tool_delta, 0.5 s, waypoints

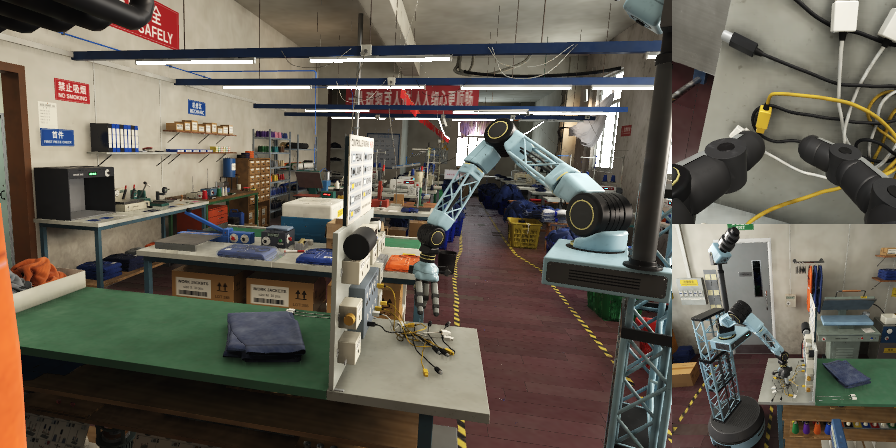R 347 593 1819, -10 99 2, 7 3 -100, 25, tips 0 -27 176, 30 125 157, 0 21 178, -30 125 157. Base. Camera 702, 0 15 99, 100 -3 0

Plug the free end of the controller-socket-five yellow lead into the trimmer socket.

R490475560501494495482t500506499i500497502m500492498r500498502 B500500500
